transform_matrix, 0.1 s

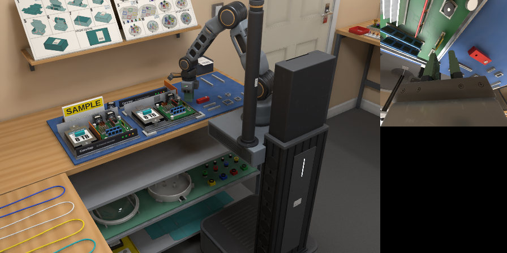R 404 147 939, 0 1 -100, 67 -74 -1, 23. Base. Camera -1029 1065 1810, 72 -46 -52, -55 -83 -2
matrix: 0.743 0.669 0.002 0.404 0.669 -0.743 0.009 0.147 0.008 -0.006 -1.000 0.939; gripper: 0.023
base: 0.000 0.000 0.000

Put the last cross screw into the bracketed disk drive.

matrix: 0.595 0.804 0.004 0.413 0.804 -0.595 0.002 0.101 0.004 0.002 -1.000 0.937
